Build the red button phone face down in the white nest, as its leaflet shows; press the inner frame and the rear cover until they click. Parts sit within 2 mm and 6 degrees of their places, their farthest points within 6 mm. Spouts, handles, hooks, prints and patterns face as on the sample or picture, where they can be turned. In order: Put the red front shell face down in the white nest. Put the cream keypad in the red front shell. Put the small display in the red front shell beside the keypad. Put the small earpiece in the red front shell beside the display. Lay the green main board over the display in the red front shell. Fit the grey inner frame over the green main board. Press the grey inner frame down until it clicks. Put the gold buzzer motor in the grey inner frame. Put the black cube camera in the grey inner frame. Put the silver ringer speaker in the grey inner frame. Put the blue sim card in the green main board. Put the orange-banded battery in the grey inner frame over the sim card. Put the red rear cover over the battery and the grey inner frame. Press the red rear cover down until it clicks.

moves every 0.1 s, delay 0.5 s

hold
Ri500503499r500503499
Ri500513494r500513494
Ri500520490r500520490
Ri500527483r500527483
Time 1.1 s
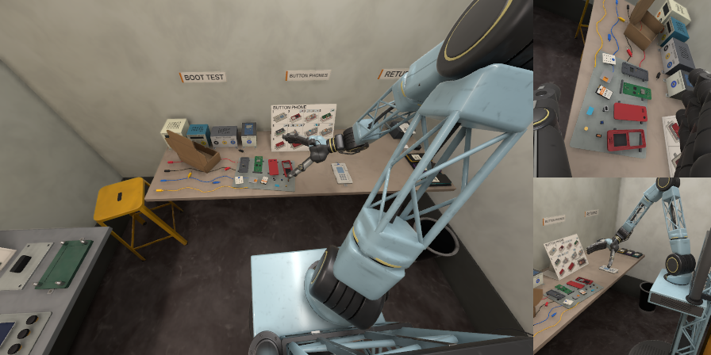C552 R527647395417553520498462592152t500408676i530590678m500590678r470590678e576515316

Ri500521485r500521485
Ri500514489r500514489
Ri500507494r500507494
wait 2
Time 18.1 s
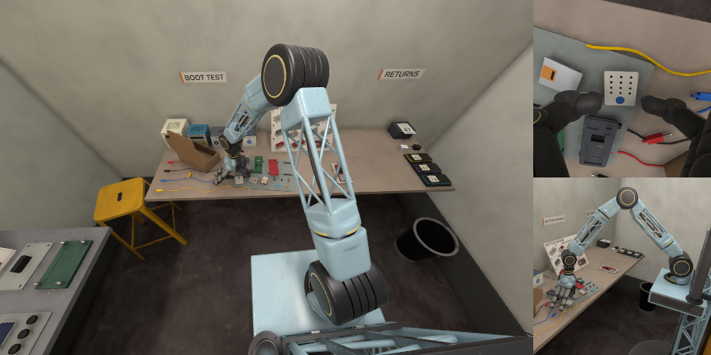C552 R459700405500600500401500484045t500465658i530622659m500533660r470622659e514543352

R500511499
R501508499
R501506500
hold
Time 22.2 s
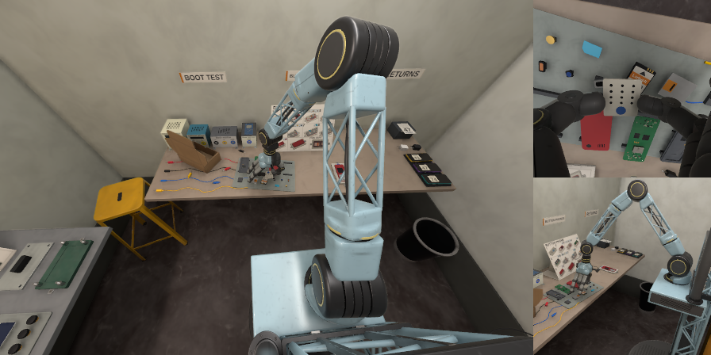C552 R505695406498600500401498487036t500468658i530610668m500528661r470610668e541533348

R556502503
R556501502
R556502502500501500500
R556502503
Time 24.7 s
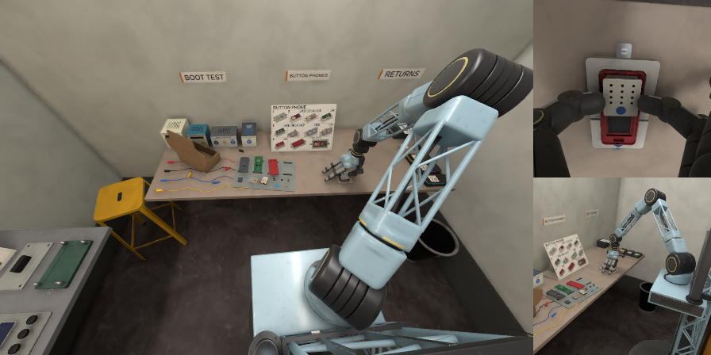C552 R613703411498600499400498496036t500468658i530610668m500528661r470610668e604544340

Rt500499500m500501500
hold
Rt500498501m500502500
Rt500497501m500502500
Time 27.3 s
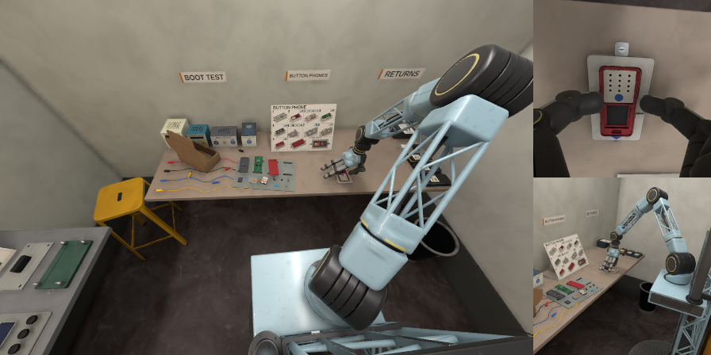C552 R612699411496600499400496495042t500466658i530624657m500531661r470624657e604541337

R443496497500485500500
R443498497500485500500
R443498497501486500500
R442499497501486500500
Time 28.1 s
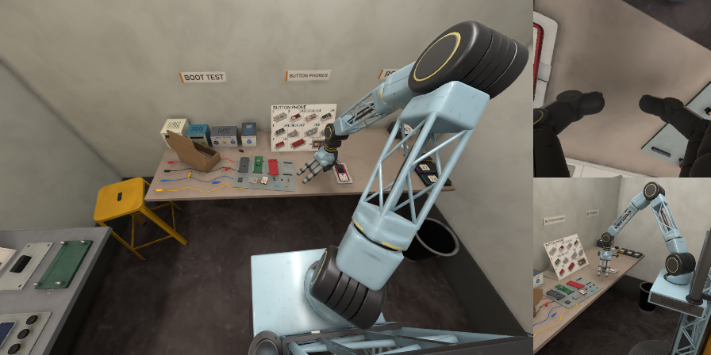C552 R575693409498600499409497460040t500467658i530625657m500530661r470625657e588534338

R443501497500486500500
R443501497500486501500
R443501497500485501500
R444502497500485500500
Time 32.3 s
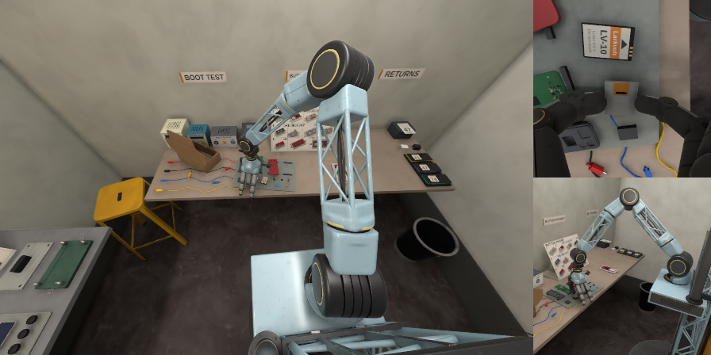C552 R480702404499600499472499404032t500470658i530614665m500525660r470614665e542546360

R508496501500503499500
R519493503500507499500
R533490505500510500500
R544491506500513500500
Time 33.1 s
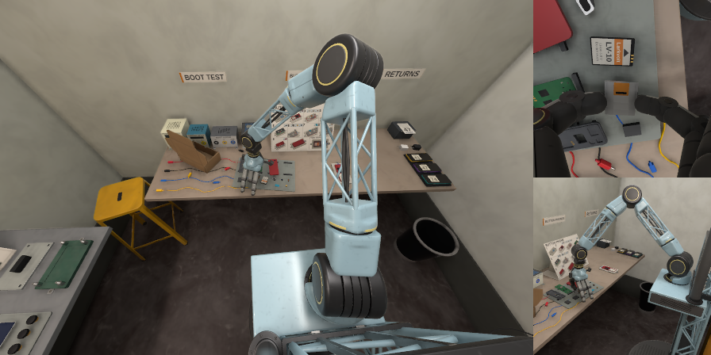C552 R485697405500600499466499406032t500470658i530612667m500525660r470612667e544542358

R557499508500515499500
R557499508500514499500
R557499509500514500500
R557500509500514500500
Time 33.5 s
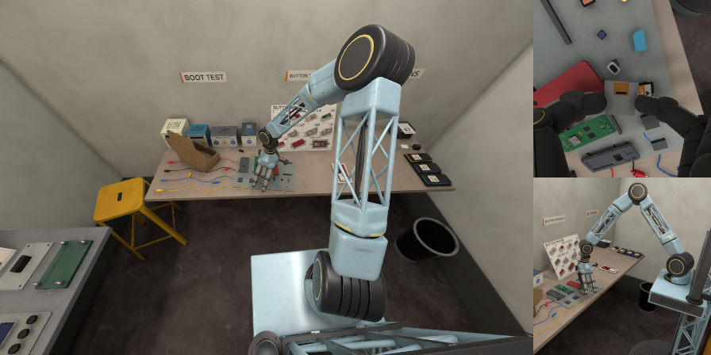C552 R506695408499600499448499415032t500470658i530611667m500525660r470612667e555538353

R556501509501514499500
R556501508501514499500
R556501508500514499500
R557502509500515500500
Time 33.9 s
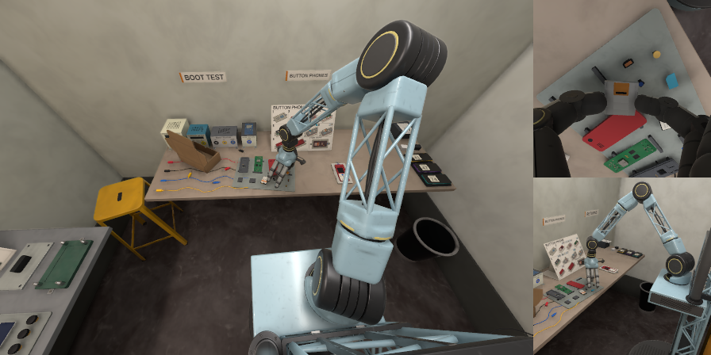C552 R529694412500600499431499427032t500470658i530611667m500525660r470611667e565535349

R557503509501515500500
R556503508501514499500
R556503508500514499500
R556505509500515500500
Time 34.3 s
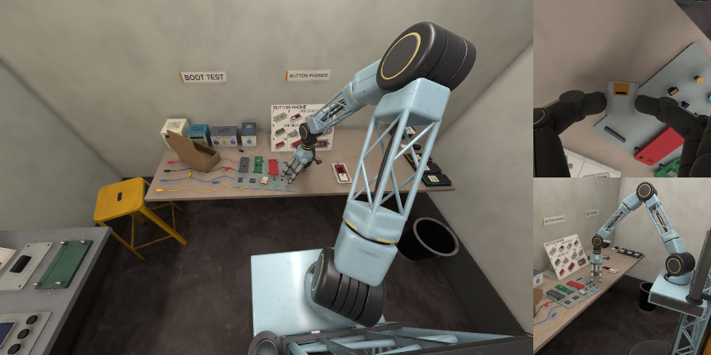C552 R549694415500600500420500441032t500470658i530611667m500525660r470611667e575535346

R557506509500515500500
R556507508501515499500
R552509508501514499500
R547510507501514500500
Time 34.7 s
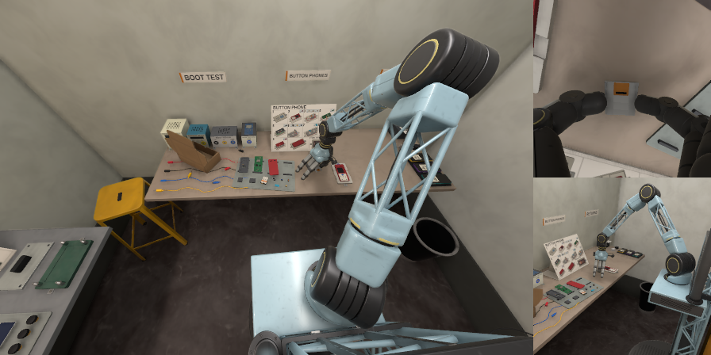C552 R575695419500600500408500461032t500470658i530611667m500525660r470611667e585537344

R537511505500511500500
R525509503500508499500
R510505502
R503501501
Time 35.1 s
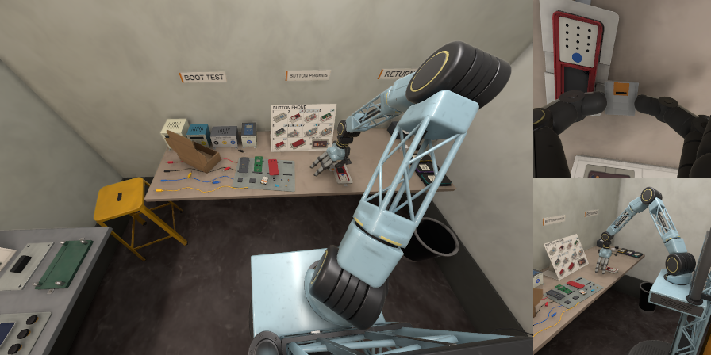C552 R598698422500600500402500481032t500470658i530611667m500525660r470611667e595542344

R500500500
hold
hold
R499502500501500500500
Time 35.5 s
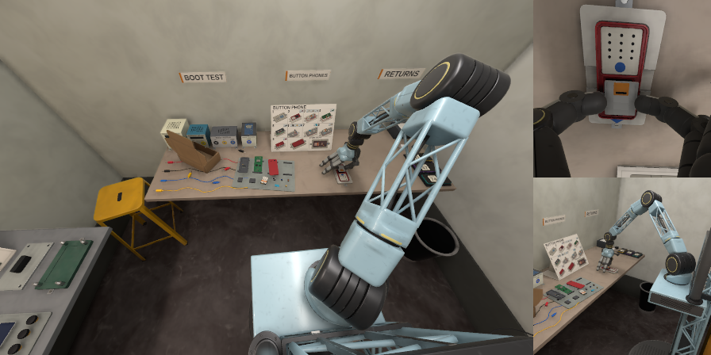C552 R612702424500600500400500496032t500470658i530611667m500525660r470611667e601548345

R500504501
R500505501
R500506501
R499505500
R500504500500501500500i500499501m500498500r500499501
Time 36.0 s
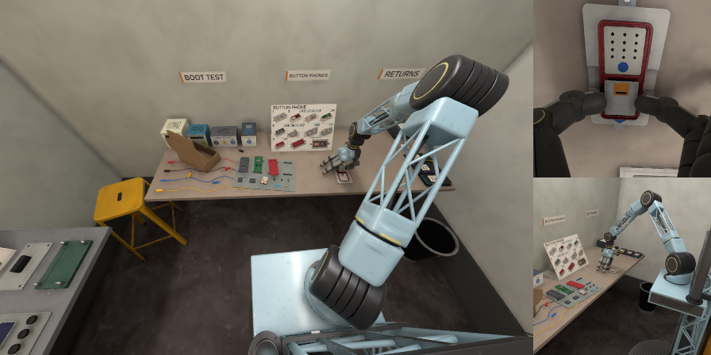C552 R612702424501600500400501495032t500470658i530611667m500525660r470611667e601548346

R500502500t500501500i500499500m500499500r500499500
Rt500499500i500500499m500501500r500500499
Ri500501499r500501499
Rt500498500m500502500
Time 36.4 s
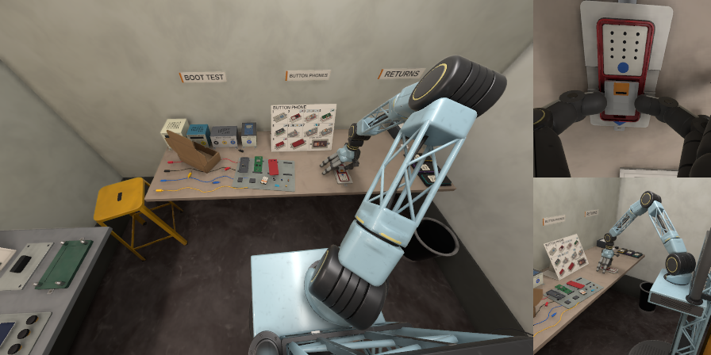C552 R612704424501600501400501495032t500470658i530611667m500525660r470611667e602549346

hold
Rt500497501m500503501
Rt500497501m500503501
Rt500496501m500504501
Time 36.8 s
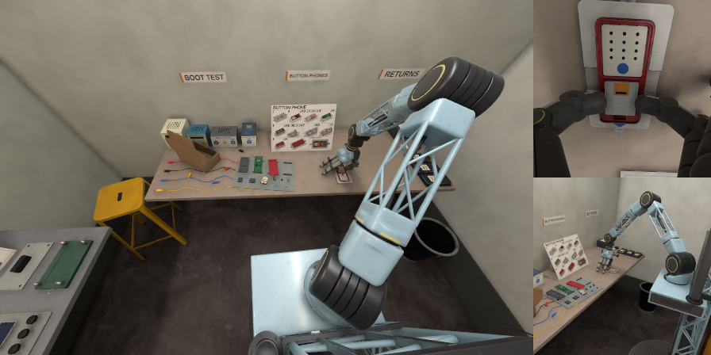C552 R612705425501600501400501496032t500470658i530610667m500525660r470610667e602549347

R500500499
R500498499
R500495500m500502501
R500491500t500501500i500503498r500503498
R500488500t500503500i500508495r500508495
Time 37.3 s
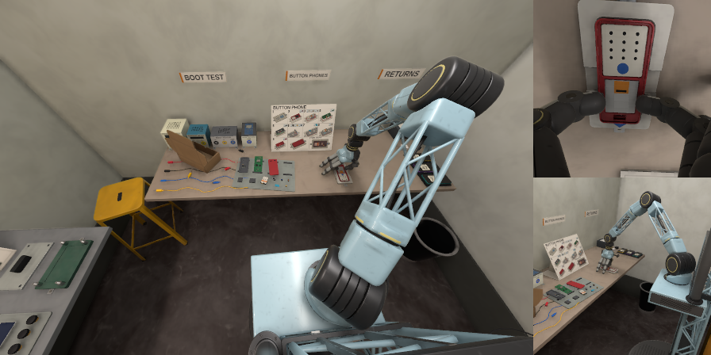C552 R612705425501600501400501496034t500468658i530612666m500526660r470612666e602549347

R500486500i500509494m500499499r500509494
R500490500i500508494r500508494
R500496500t500501499i500504496r500504496
Ri500503497r500503497
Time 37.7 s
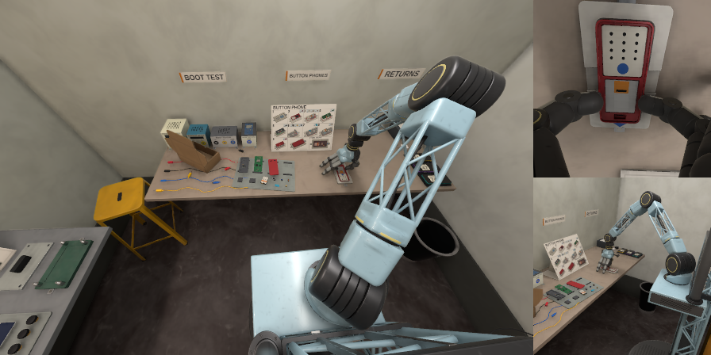C552 R612704424501600501400501496040t500466659i530612666m500529660r470612666e601549346

Ri500503497r500503497
R499499499t500501500i500504496m500499500r500504496
R493495498500505500500t500505500m500495500
R484491496500511500500
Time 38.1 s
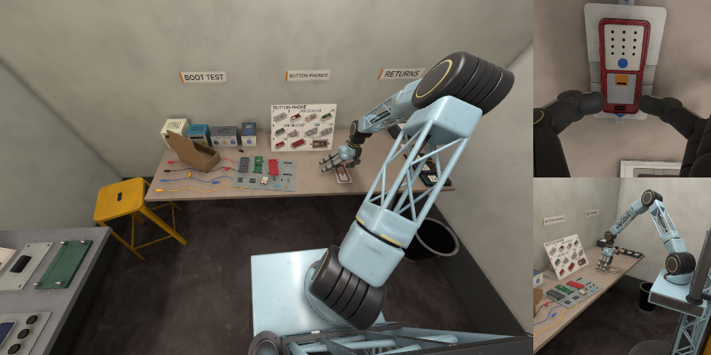C552 R612699425501600502400501496037t500468658i530621660m500529660r470621660e601546344

R470488493500519500500m500495500
R459488490500526501500t500503500m500495500
R451490488500530501500t500503500m500495500
R447493487500531501500t500503500
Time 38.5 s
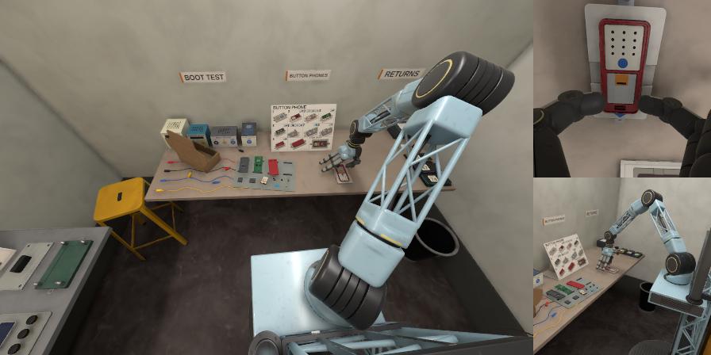C552 R612699424501600501400501496037t500469658i530621660m500528660r470621660e601546344

R445496487500531500500t500504500
R445498486500531500500t500499500
R446499486500531501500t500501499i500502498m500497499r500502498
R446500487500531501500t500501500i500504496m500500501r500504496
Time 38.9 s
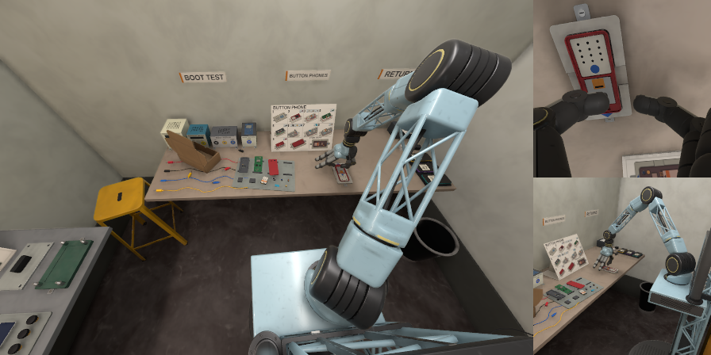C552 R601695422501600502402500521026t500473658i530620661m500523660r470620661e591540344

R446502486499531501500t500501500m500499500
R445502487499531501500t500502500i500503497m500501501r500503497
R446504486500531501500t500502500m500501500
R447506487500531501500i500503497r500503497
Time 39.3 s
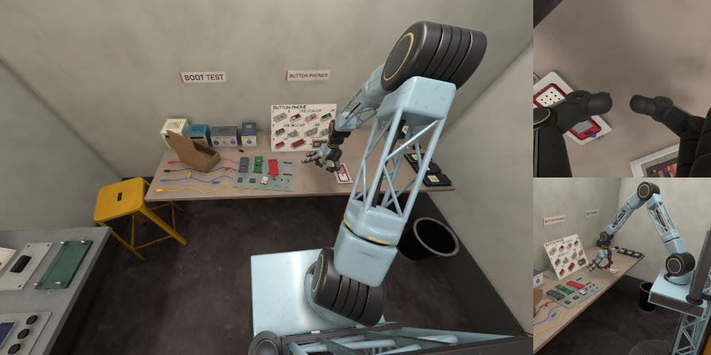C552 R580693416501600502421500561020t500476658i530620661m500519660r470620661e573533344

R449509488500530501500i500507494r500507494
R455511489500528501500
R467512491500522501500i500508493r500508493
R479511494500515501500i500503497r500503497
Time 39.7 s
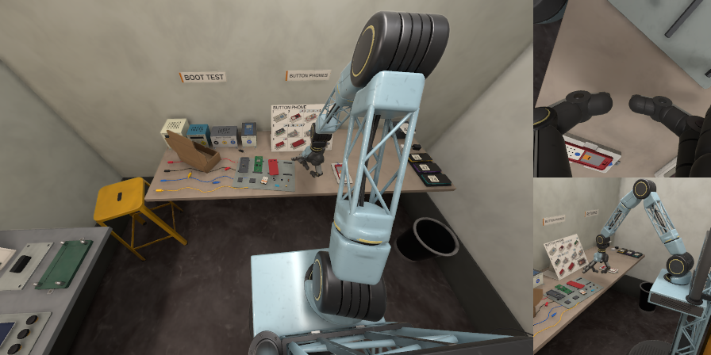C552 R557694411501600502455499589018t500477658i530619662m500518660r470619662e555529344

R490507498500507500500
R497502500500502500500
R500499500
hold
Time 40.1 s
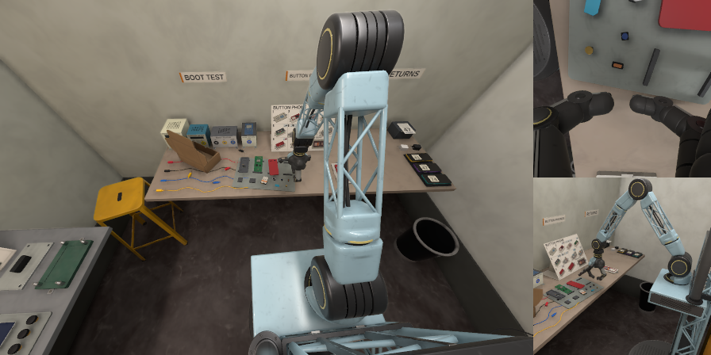C552 R539696407500600502491498600018t500478658i530620661m500519660r470620661e537529344

hold
R500500500
R500502500
R500506500
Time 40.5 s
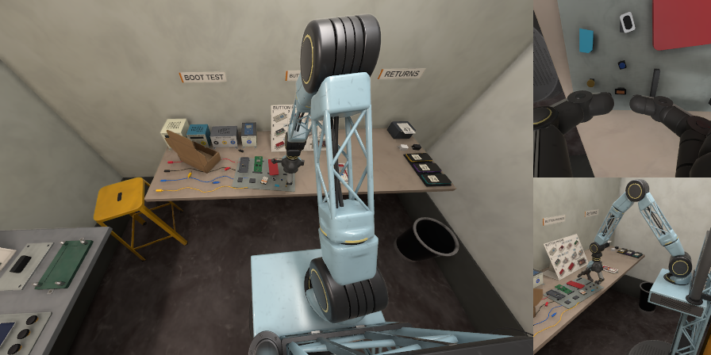C552 R531700405501600502510498599018t500478658i530624657m500519660r470624657e531531345

R500509500
R500510500
R500509500
R500507500
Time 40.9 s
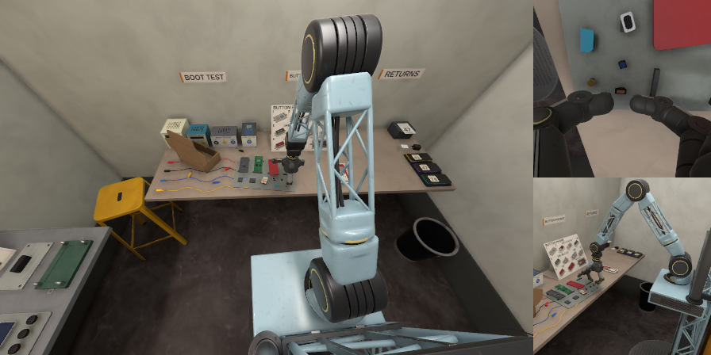C552 R531700405500600502510498599018t500478658i530625657m500519660r470624657e532531345

R500504500
hold
hold
Rt500502500m500498500
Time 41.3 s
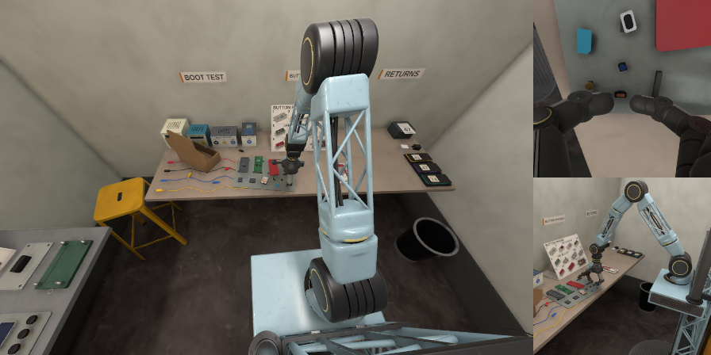C552 R531703405500600502510498599018t500478658i530625657m500519660r470624657e532533347

Rt500505500m500495500
hold
Rt500505500m500495500
Rt500504500m500495500
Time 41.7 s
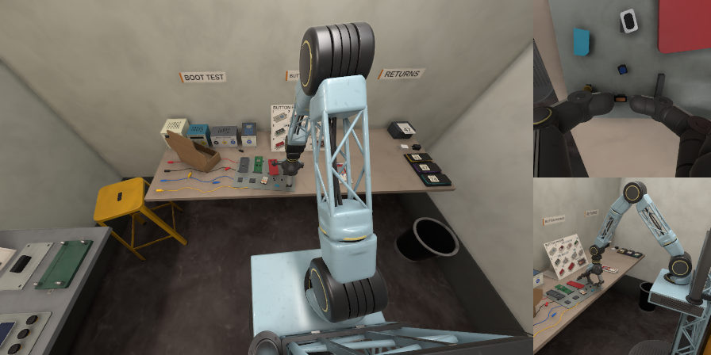C552 R531705405500600502510498599018t500478658i530625657m500519660r470624657e532534348

Rt500499500m500499500
Rt500500498i500497503m500497498r500497503
Ri500493506r500493506
Rt500503498i500493506m500496498r500493506
R500499500t500503499
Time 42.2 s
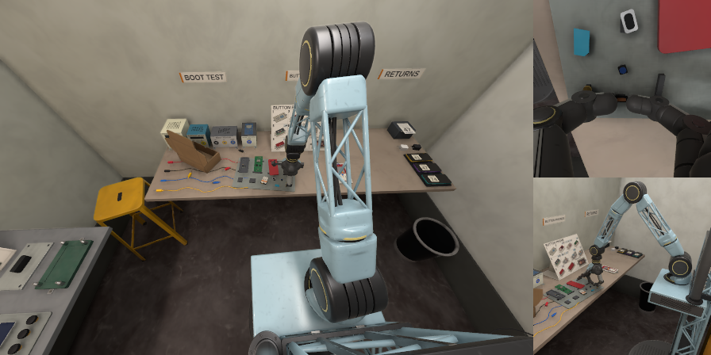C552 R531705405500600502510498599009t500483658i530625657m500515661r470624657e532534348

R500497500i500495504r500495503
R500494500r500496503
R500491500r500495503
R500489500
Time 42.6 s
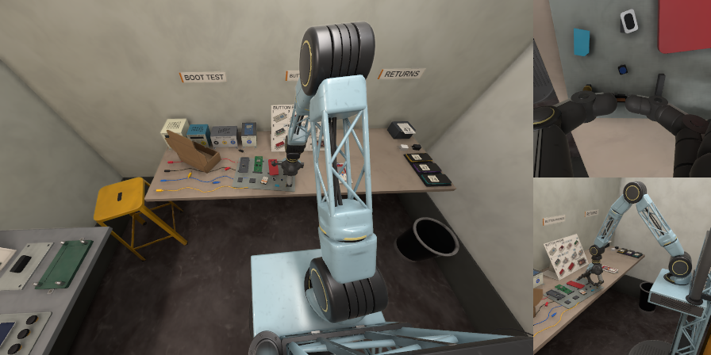C552 R531705405500600502510498599009t500482658i530620661m500514660r470620661e532534348

R501488500r500497502
R501492500
hold
R500500500
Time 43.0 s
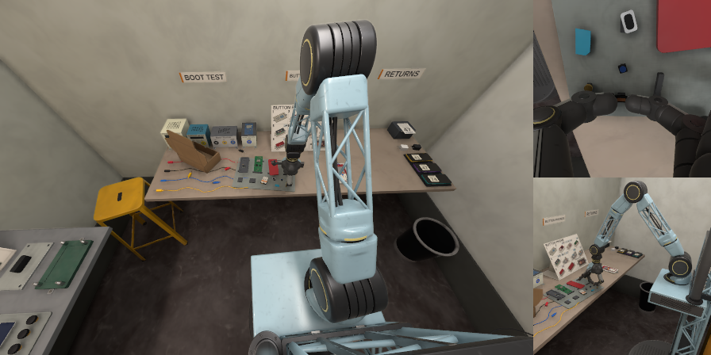C552 R531703405500600502510498599008t500482658i530615665m500514660r470614665e532533347

hold
R501499500500501500500
R508495503500505500500
R517491506500510500500
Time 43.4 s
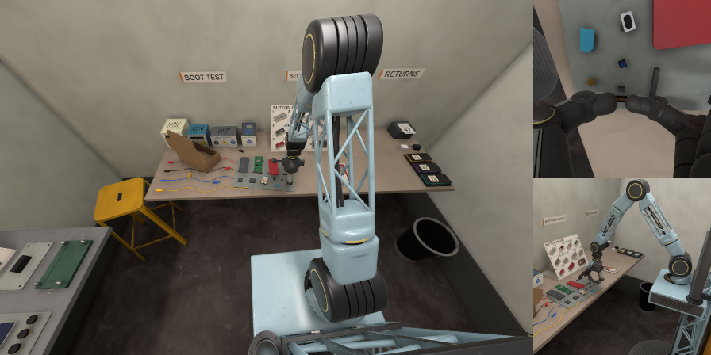C552 R531700405500600502510498599008t500482658i530614666m500514660r470611667e532531344

R531489511499517500500
R541490514499522501500
R549493517499525500500
R553496518500526500500
R554499519500526500500
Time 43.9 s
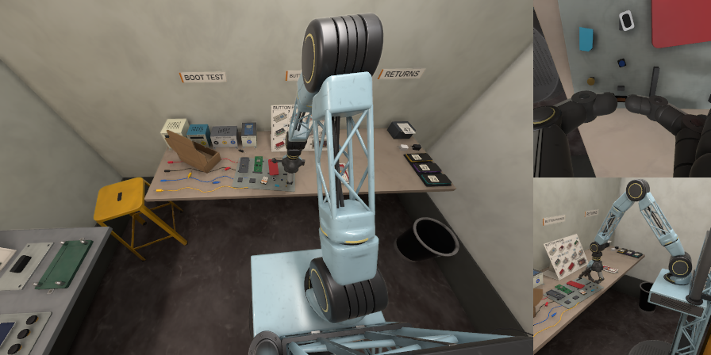C552 R532699405500600502513498599008t500482658i530614666m500514660r470611667e532530344

R555500519500526500500
R555501519500526499500e511514516
R554502519500525499500e510516517
R554504519500525499500
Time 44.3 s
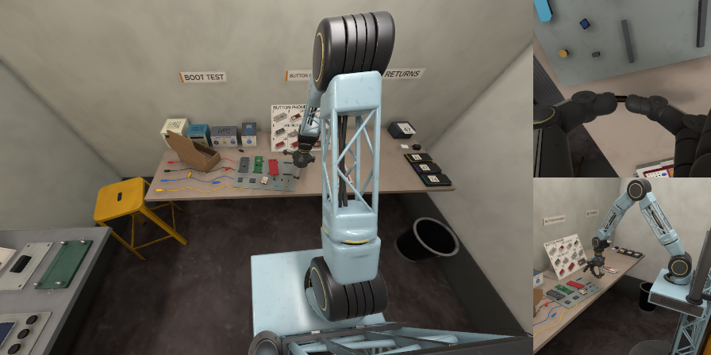C552 R547695410500600501540499592008t500482658i530614666m500514660r470611667e537530345

R554505519500526499500
R554506518500526499500
R553507518500526499500
R550510517500525499500
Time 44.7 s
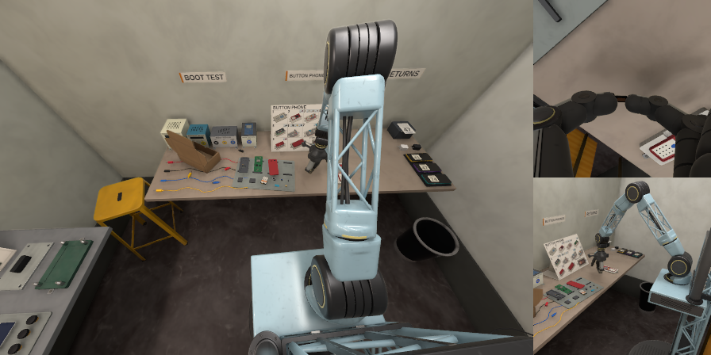C552 R567695417500600501567499574008t500482658i530614666m500514660r470611667e543535350

R545513516501523499500
R534514512501518499500
R522512507501513499500
R510507503
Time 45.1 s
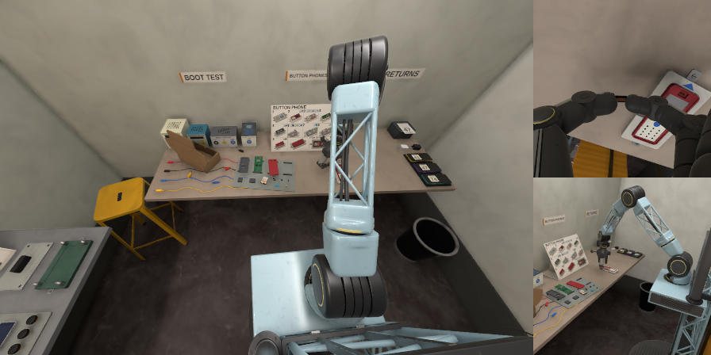C552 R589696425501600499589499545008t500482658i530614666m500514660r470611667e549543358

R503502501500502500500
hold
R500500500
hold
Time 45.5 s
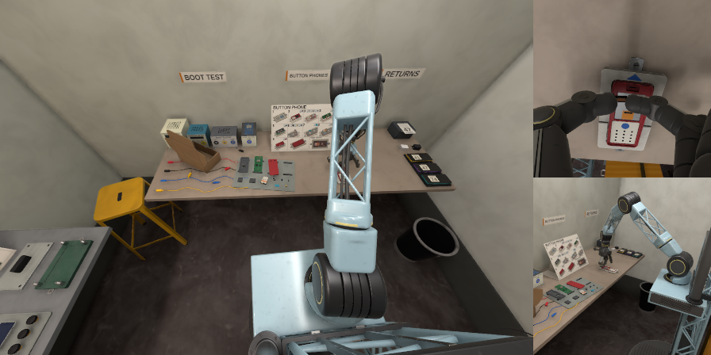C552 R610701432501600499600499509008t500482658i530614666m500514660r470611667e556554366

R499502500501500500500
R500504501502500500500
R500505501
R500504500t500502499m500497499
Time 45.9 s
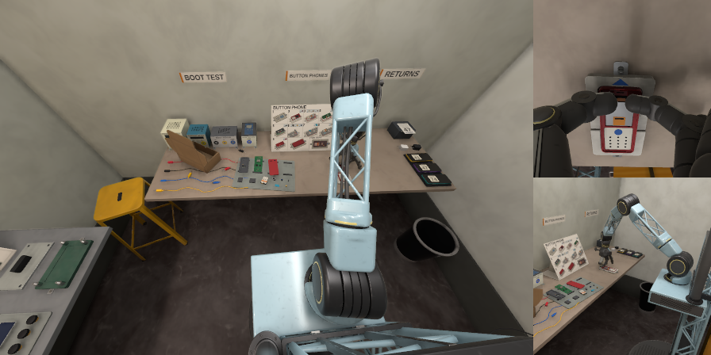C552 R613703433501600499600499503008t500482658i530614666m500514660r470611667e557556368

Rt500501500m500499500
R500501500t500499500m500501500
hold
Rt500498500m500501500
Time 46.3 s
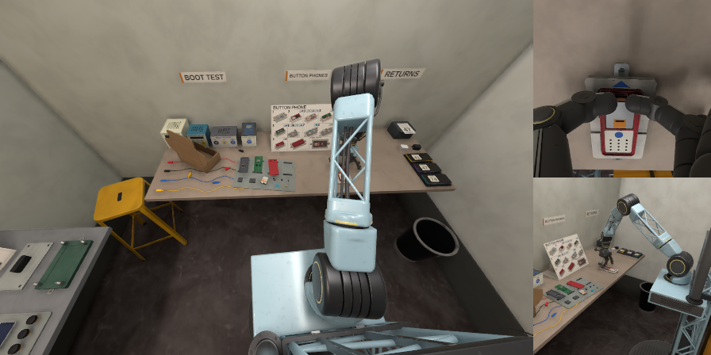C552 R612704433501600500600499503008t500482658i530614666m500514660r470611667e557556368

Rt500498500m500502500
R500500500t500497500
R500499500t500497501m500503500
R500497500
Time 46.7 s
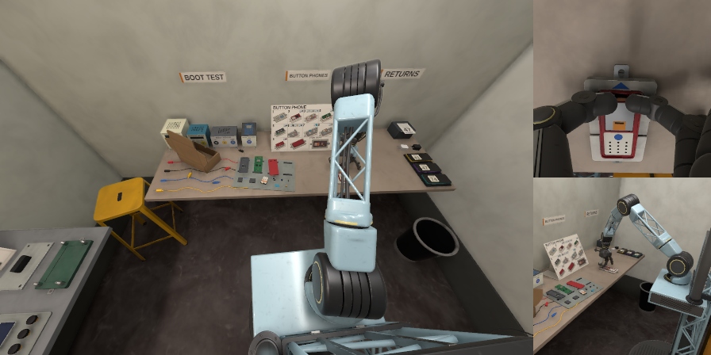C552 R612705433501600500600499504009t500482658i530614666m500514660r470611667e558556368

R500494500
R500491500t500500501i500502499r500502498
R500488499t500501500i500505496r500507495
R500486499i500507494r500510493
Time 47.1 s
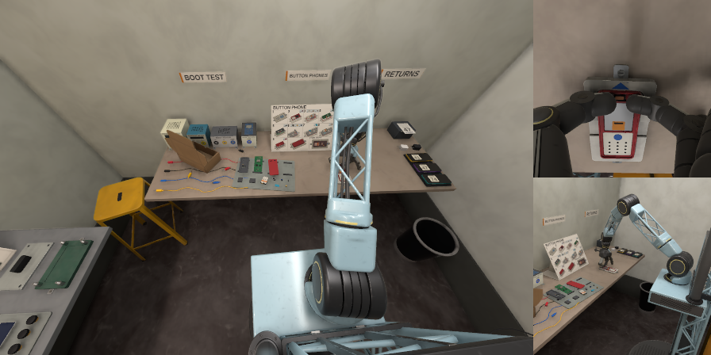C552 R613705433501600500600499504011t500480658i530614666m500515660r470611667e558557368

R500490500t500502499i500505496r500509493
Ri500508493r500506495
Ri500505496r500504496
Ri500505496
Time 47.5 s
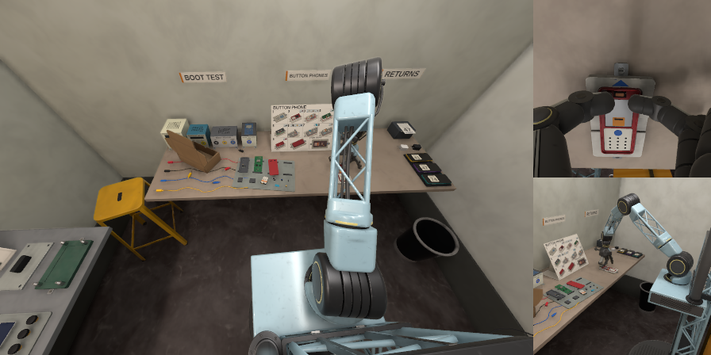C552 R612702433502600500600498504015t500479659i530616664m500517660r470612667e557555367

R498499500t500498500m500502500
R490499501r500501499
R480499502500498500500i500502498
R465497502501492500500
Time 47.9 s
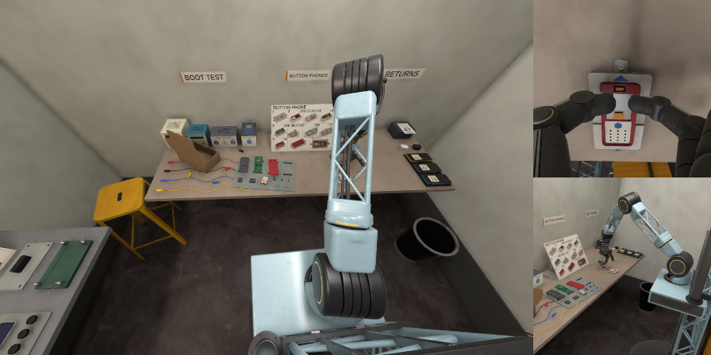C552 R612699433502600500600498504013t500481658i530621660m500517660r470622659e557553366

R454494501501486500500
R446492499501482500500
R443492497501481500500i500503497
R443492494501481500500
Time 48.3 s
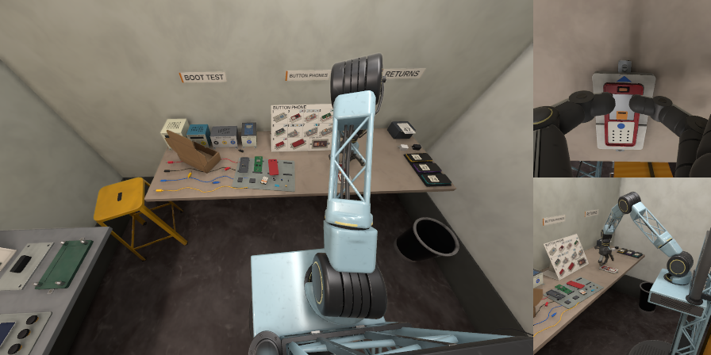C552 R610699433501600500600499504016t500479658i530623659m500519660r470624657e556553366

R443491493501481500500
R442491493501482500500
R442492493501482500500
R443493493500482499500
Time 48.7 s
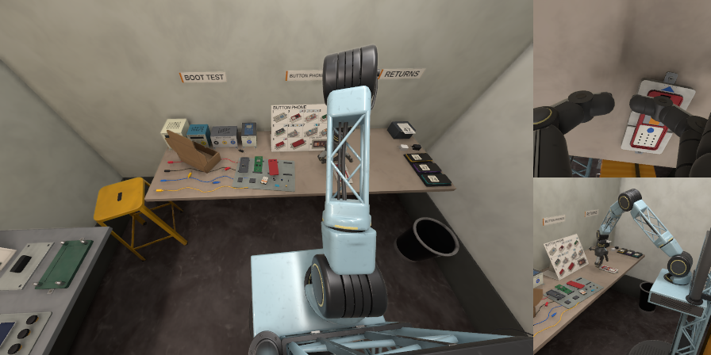C552 R594697434501600502598498520017t500479658i530623659m500519660r470624657e548548362

R444493494500483499500
R443493495500483500500
R443493494501483500500
R443493495501482500500
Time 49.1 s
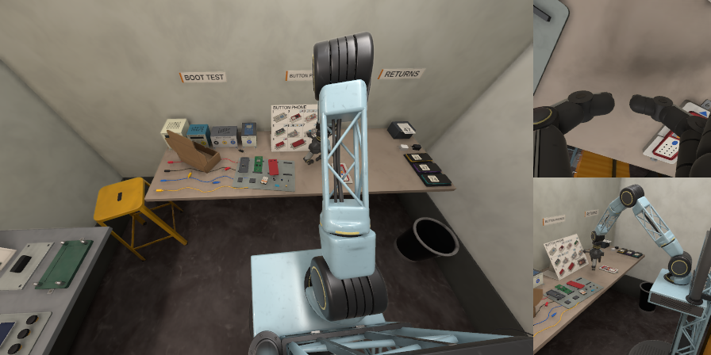C552 R568693431501600504588497548017t500479658i530622659m500519660r470624657e539540355

R441494497501481499500
R442495500501481499500
R442495501501480499500
R443496505501479499500
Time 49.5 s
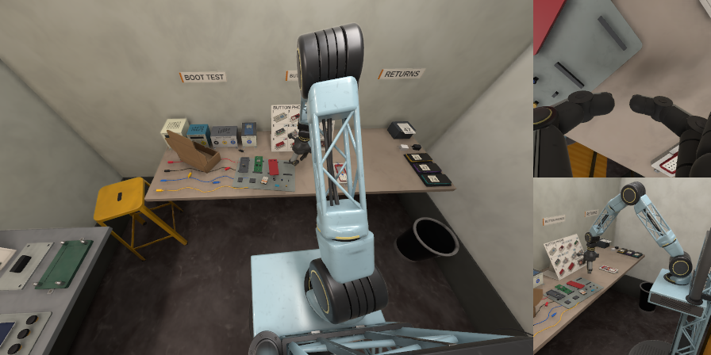C552 R544690428501600505573496568017t500479658i530622659m500519660r470624657e529536350

R444499509501477499500e478507500
R446504516501476499500
R451509521501475498500
R462518527501479499500
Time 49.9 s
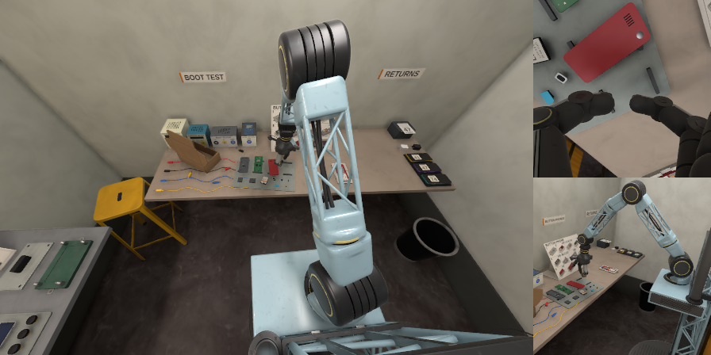C552 R521688428501600507552493585017t500479658i530622659m500519660r470624657e520534345

R473524528501484499500
R483525521501492500500
R489520512
R495512504
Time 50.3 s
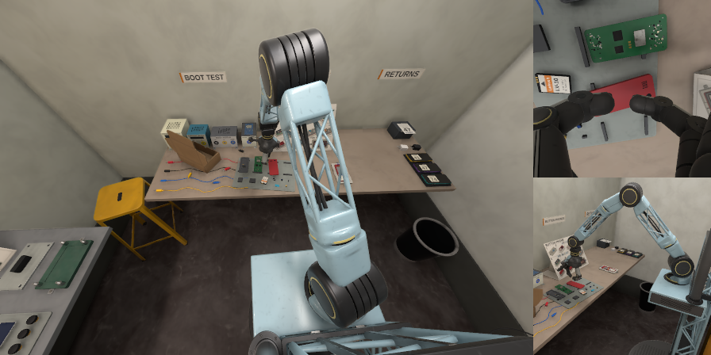C552 R498689432501600509521491597017t500479658i530622659m500519660r470624657e512537345

hold
hold
hold
R500503500501500500500
